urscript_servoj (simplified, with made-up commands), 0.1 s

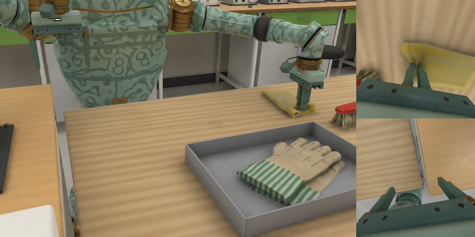R joints 150 48 -104 127 154 -106 109, 421 -182 186, 0 0 -100, 0 -100 0, 110. L joints 80 71 -55 88 119 -117 -47, 547 494 18, 1 1 -100, -99 16 -1, 10. Torso joints 130. Camera 1294 -195 412, -85 32 -42, 35 94 1
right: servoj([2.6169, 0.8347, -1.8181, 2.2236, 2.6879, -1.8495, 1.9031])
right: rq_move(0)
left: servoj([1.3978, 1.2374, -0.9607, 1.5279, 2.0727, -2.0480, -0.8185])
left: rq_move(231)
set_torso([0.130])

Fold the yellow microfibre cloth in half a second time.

right: servoj([2.6170, 0.8327, -1.8181, 2.2211, 2.6885, -1.8499, 1.9029])
left: servoj([1.3920, 1.2329, -0.9601, 1.5152, 2.0727, -2.0403, -0.8309])
left: rq_move(242)
